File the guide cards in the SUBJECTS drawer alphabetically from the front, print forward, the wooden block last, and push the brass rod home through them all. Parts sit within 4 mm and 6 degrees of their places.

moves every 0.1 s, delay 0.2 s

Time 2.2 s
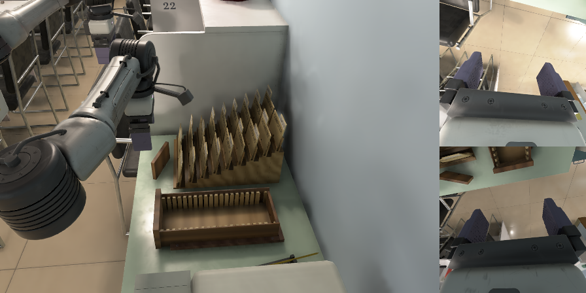C538 R458615409500600500509500400094e439580330 L419604494500600500509500400094e376572563

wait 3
Re500499500 Le500498500
hold
R500501500e500497499 L500501500e500496501
Re500496499 L500501500e500496501
Re500495499 Le500494501
Re500497499 Le499495501
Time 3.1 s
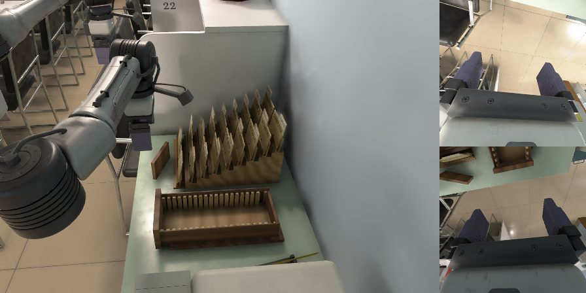C538 R458615409500600500509500400094e439580329 L419604494500600500509500400094e376571563

Re500495499 Le499493501
Re500495499 Le500493501
Re500493499 Le500491501
Re500493499 L500501500e500491501
Re500493499 Le500491501
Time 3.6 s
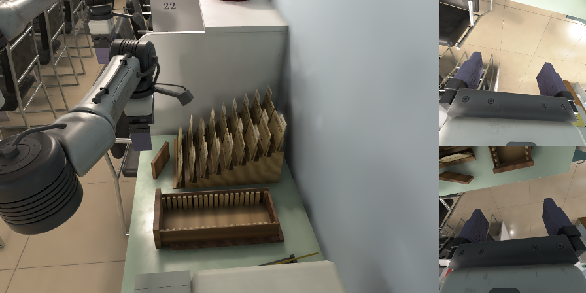C538 R458616409500600500509500400094e440577329 L419605494500600500509500400094e376568563

R500501500e500493499 Le500490501
Re500493499 Le500490501
Re500492500 Le500490501
Re500493500 Le501490501
Re500492500 Le501488501
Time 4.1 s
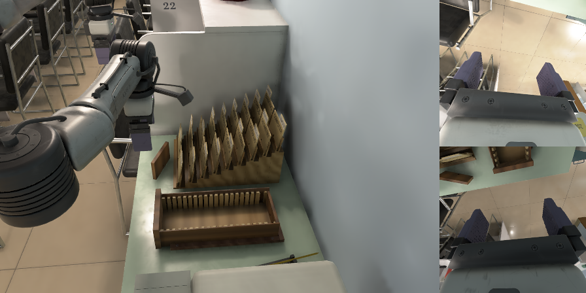C538 R458616409500600500509500400094e440573329 L419605494500600500509500400094e376563564

Re500490500 Le501486501
Re500489500 Le501486501
Re500489500 Le501486501
Re499489500 Le501486500
Re499489500 Le501486500
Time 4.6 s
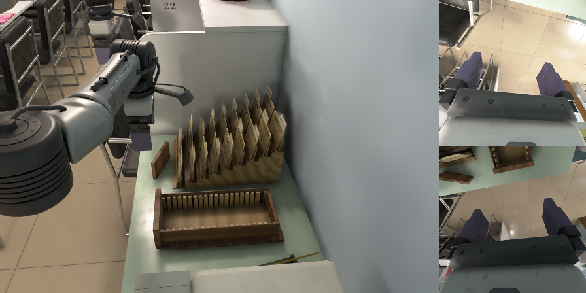C538 R458616409500600500509500400094e440568329 L419605494500600500509500400094e377556564

Re499490501 Le502486500
Re499490501 Le502486500
Re499489501 Le502486499
Re499490501 Le502487499
Re499491501 Le502488499
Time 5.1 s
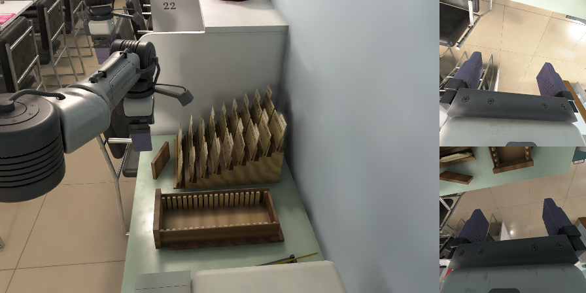C538 R458616409500600500509500400094e439562329 L419605494500600500509500400094e378549564

Re499491501 Le502488499
Re499491501 Le502489499
Re499492501 Le502489499
Re499492501 Le502490499
Re498492501 Le502491499
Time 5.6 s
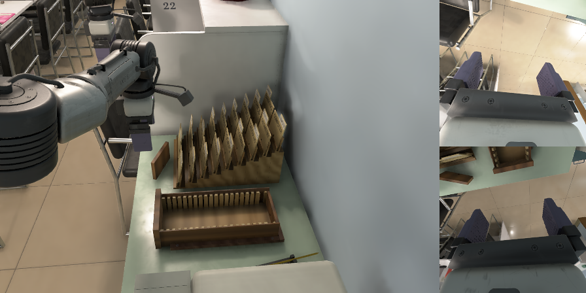C538 R458616409500600500509500400094e439557330 L419605494500600500509500400094e379542564

Re498491502 Le503489499
Re498490502 Le503487498
Re498490502 Le504486498
Re498490502 Le504487498
Re498490502 L500499500e503488498
